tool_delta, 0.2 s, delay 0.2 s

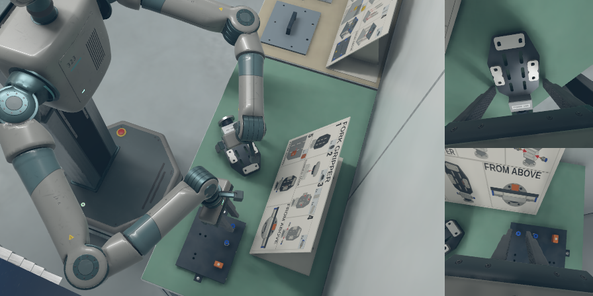R 19 1335 389, 32 94 -12, -35 0 -94, 36. L 37 1397 689, -15 94 30, -90 0 -43, 126. Base. Camera 1415, -1 90 43, 100 1 0

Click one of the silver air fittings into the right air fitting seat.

R489500520 L500500500500500500460 B500500500
